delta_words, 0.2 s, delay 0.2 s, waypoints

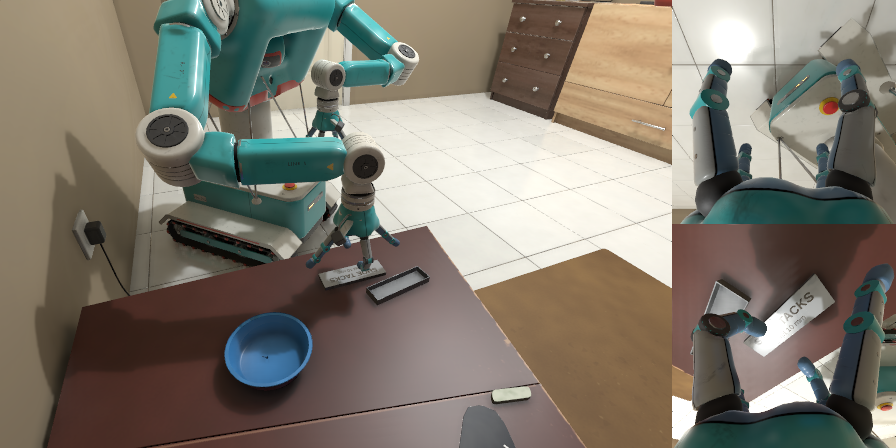R 47 445 529, 0 100 0, -37 0 93, 50, tips 0 -32 112, 92 0 112, 0 32 112, -95 0 110. L -16 404 951, 0 100 0, -39 0 -92, 126, tips 0 73 123, 73 0 123, 0 -73 123, -73 0 123. Camera 496, 1 57 82, 100 -2 0

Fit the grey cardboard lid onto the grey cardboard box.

R left 1 down 19 cw 1t500500500i503500497m500500500r498500498 L near 1 tipaway 0
